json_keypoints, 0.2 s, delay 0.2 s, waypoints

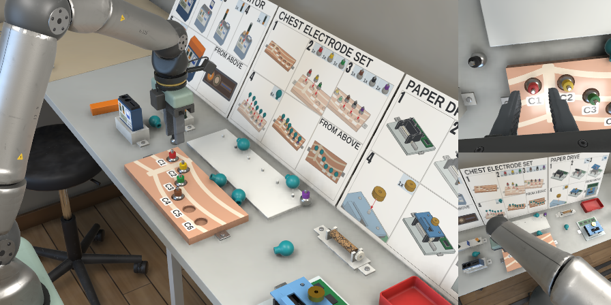R 495 207 920, -1 -1 -100, 0 -100 1, 32. Camera -43 -967 1707, 42 73 -55, 86 -51 -2
{"arm": {"points": [496.2, 207.4, 1040.2, 495.2, 232.8, 920.1, 495.1, 180.4, 920.4]}}

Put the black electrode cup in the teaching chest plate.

{"arm": {"points": [531.5, 285.8, 1021.0, 531.6, 312.1, 901.0, 531.6, 259.7, 901.0]}}
